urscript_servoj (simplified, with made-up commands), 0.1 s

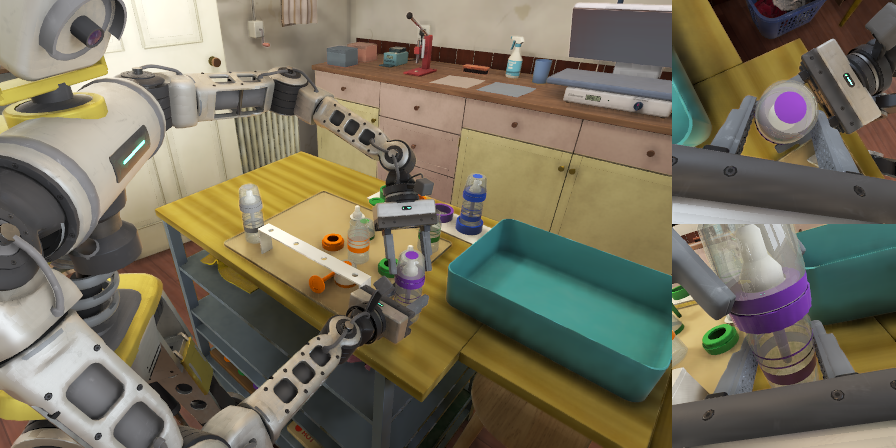R joints 25 10 -59 78 -39 -10 -113, 509 104 57, 71 67 -19, 69 -73 -1, 50. L joints 83 42 -103 83 -56 47 -64, 505 103 126, 4 -64 -77, -100 -5 0, 55. Torso joints 459. Base. Camera 337 -503 603, 4 85 -53, 100 -6 -2
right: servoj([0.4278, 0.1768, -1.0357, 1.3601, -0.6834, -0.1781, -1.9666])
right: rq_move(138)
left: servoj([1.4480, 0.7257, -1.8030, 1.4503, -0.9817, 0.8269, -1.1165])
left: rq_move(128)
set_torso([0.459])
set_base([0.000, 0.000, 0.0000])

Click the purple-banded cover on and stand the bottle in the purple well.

right: rq_move(87)
left: servoj([1.4476, 0.7271, -1.8017, 1.4510, -0.9800, 0.8271, -1.1178])
left: rq_move(151)
set_base([0.000, 0.000, -0.0003])
